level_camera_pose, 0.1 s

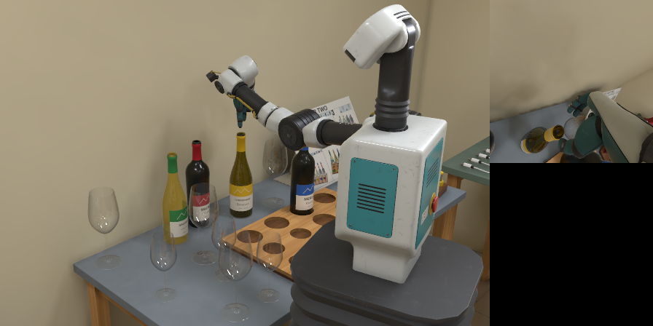R -11 644 1886, 0 100 0, 6 0 100, 51, tips 15 14 125, 24 79 125, 6 80 125, -10 40 66, -22 39 60. Base. Camera 989, 0 39 92, 100 0 0
R497661722500600500506500600051t500500500i500500500m500500500r500500500l500500500 B500500500

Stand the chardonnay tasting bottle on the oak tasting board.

R497667720500600500506500600051t500499499
